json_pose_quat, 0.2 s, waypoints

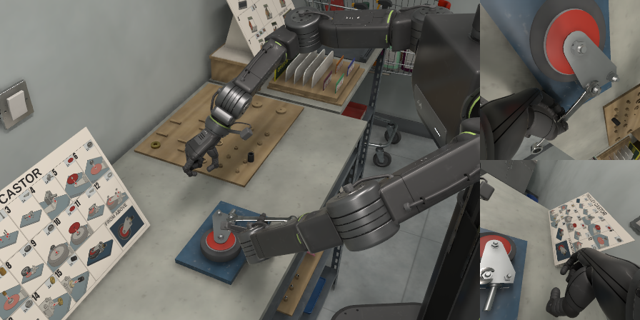R 626 -82 141, 0 0 -100, 90 43 0, 15, tips 14 20 91, 14 59 91, 5 36 62, -9 34 56, -18 33 50. L 478 2 62, -23 -97 0, 0 0 100, 0, tips 12 -35 103, 19 -47 105, 6 -47 104, -9 -36 47, -18 -35 43. Base. Camera 580 904 938, -4 -79 -61, -100 5 0
{"right": {"position": [0.626, -0.082, 0.141], "rotation": [0.001, 0.533, 0.846, 0.000], "gripper": 0.015, "thumb": [0.014, 0.020, 0.091], "index": [0.014, 0.059, 0.091], "middle": [0.005, 0.036, 0.062], "ring": [-0.009, 0.034, 0.056], "little": [-0.018, 0.033, 0.050]}, "left": {"position": [0.478, 0.002, 0.062], "rotation": [0.703, 0.702, -0.082, -0.083], "gripper": 0.000, "thumb": [0.012, -0.035, 0.103], "index": [0.019, -0.047, 0.105], "middle": [0.006, -0.047, 0.104], "ring": [-0.009, -0.036, 0.047], "little": [-0.018, -0.035, 0.043]}, "base": [0.000, 0.000, 0.000]}

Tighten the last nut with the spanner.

{"right": {"position": [0.625, -0.082, 0.141], "thumb": [0.013, 0.020, 0.090], "index": [0.014, 0.059, 0.092], "ring": [-0.009, 0.034, 0.055]}, "left": {"position": [0.480, 0.010, 0.063], "rotation": [0.697, 0.699, -0.114, -0.113], "gripper": 0.001, "thumb": [0.013, -0.048, 0.098], "index": [0.018, -0.039, 0.102], "middle": [0.005, -0.041, 0.101], "ring": [-0.009, -0.036, 0.046], "little": [-0.018, -0.034, 0.043]}, "base": [0.000, 0.000, 0.001]}
